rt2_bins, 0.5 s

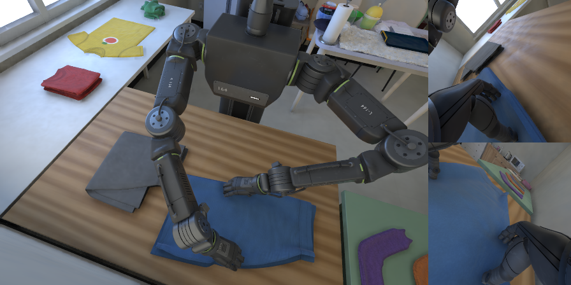R 576 105 15, 0 1 -100, -3 100 1, 66, tips 13 0 104, 17 79 105, 3 78 105, -11 79 102, -23 80 90. L 372 97 15, 0 -1 -100, -3 100 -1, 67, tips 13 1 105, 17 -78 105, 3 -79 105, -10 -79 102, -23 -80 90. Base. Camera 710 62 712, -59 -13 -80, -31 95 7

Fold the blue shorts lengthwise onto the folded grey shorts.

0 129 128 127 128 128 128 105 128 131 128 128 124 128 128 124 128 128 123 128 128 124 130 128 128 128 128 128 128 99 128 126 128 128 133 128 128 132 128 128 133 128 128 132 129 128 128 128
